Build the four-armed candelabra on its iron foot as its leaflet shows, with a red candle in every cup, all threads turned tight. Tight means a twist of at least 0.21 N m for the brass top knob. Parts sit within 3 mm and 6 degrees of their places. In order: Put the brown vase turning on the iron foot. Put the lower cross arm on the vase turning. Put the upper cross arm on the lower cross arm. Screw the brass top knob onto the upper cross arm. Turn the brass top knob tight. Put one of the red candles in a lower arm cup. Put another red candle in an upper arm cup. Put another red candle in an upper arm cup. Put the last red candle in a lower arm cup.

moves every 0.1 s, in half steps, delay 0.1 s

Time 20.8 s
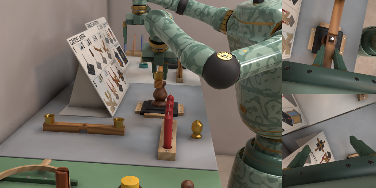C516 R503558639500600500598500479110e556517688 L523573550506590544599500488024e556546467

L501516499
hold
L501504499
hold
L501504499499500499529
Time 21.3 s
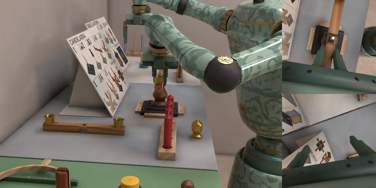C516 R504558639500600500598500479110e556517688 L523575550505590544599500488024e557548467

hold
L500502500
hold
L501494501
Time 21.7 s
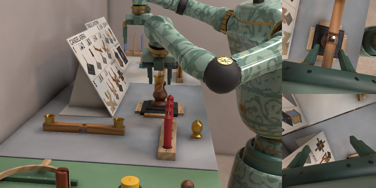C516 R503558639500600500598500479110e556517687 L523576550506590543599500488053e557549467

L501476499
L500458497
L494446494500498500500
L482446487499492499500
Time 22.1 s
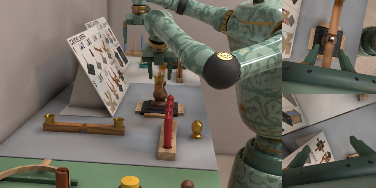C516 R503558639500600500598500479110e556517688 L522570549506590543599500488053e556546467

L459456467492474494500
L437468447485456490500
L420482433482442487500
L415498427482432487500
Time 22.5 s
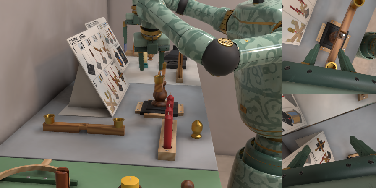C516 R503558639500600500598500479110e556517688 L512562541501593538599494511053e555537468

L413514425482426490500
L412524424482424493500
L413534425484424496500e491504517
L416542428486424497500e490514521
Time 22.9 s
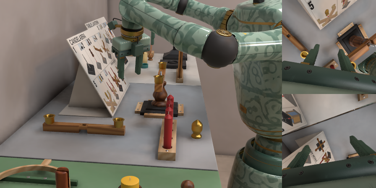C516 R504558639500600500598500479110e556517688 L494565526493597525580491560053e554532469

L420552433487424501500
L422558434487424504500
L426564438490428507500
L436568445494438508500
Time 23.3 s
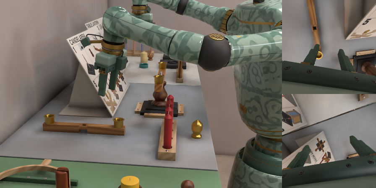C516 R503558639500600500598500479110e556517688 L477576512484598510537496593053e551535474

L452564460496458507500
L472552474497478506500
L487530490
hold
